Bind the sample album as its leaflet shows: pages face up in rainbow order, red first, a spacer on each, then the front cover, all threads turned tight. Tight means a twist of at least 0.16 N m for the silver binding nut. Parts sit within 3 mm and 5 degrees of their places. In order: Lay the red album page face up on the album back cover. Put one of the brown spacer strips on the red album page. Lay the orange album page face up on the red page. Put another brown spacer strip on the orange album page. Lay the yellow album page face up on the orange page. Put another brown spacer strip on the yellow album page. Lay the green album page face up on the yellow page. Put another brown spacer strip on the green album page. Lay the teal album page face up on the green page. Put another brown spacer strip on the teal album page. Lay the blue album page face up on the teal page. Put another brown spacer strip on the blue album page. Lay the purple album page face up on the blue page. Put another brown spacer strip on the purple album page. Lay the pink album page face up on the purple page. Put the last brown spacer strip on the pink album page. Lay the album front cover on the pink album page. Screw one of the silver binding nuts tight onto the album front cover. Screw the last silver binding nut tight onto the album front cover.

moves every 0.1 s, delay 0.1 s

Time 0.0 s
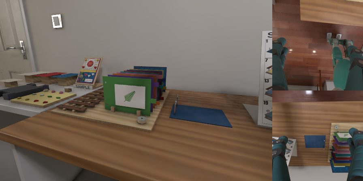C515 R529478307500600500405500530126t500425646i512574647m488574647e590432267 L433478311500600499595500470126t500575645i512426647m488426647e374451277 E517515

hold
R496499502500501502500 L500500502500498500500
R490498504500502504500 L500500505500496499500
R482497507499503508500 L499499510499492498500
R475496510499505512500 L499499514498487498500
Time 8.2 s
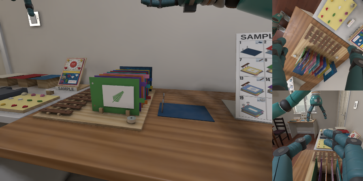C515 R509460354400500510510500600025t500478646i512520647m488521647e573488281 L418464361500600500471500596126t500575645i512426647m488426647e391439297 E517515

B492534432
B492536429
B492536429
B492535430
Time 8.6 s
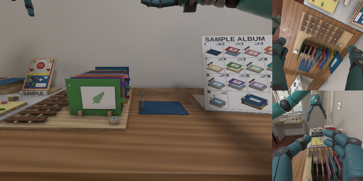C515 R514461356401500513513500599025t500478646i512520647m488521647e575489279 L423466367500600500475500597126t500575645i512426647m488426647e394440306 E517515

B493533433
B493530439
B494526447
B495522456
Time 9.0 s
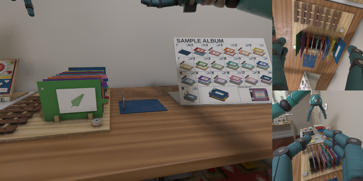C514 R513461350401500512512500599025t500478646i512520647m488521647e575489273 L423466360500600500474500596126t500575645i512426647m488426647e394440299 E517515

B496517466
B497511477
B498505489
hold
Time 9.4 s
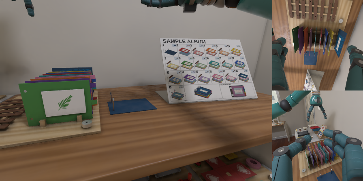C515 R511464358400500508508500600025t500478646i512520647m488521647e576491284 L420468364500600500470500595126t500575645i512426647m488426647e394443301 E517515

hold
hold
hold
hold
hold
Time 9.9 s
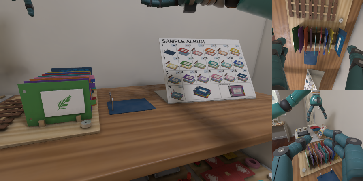C515 R511463358400500508508500600025t500478646i512520647m488521647e576491284 L419468364500600500469500595126t500575645i512426647m488426647e394443301 E517515

hold
E512493
E536479
E560464
E570458
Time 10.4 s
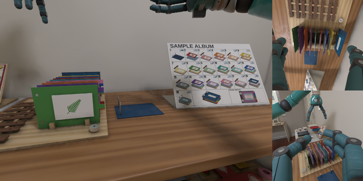C514 R509463353401500512512500599025t500478646i512520647m488521647e571490277 L418467363500600500473500596126t500575645i512426647m488426647e390442301 E522513

E556466
hold
hold
hold
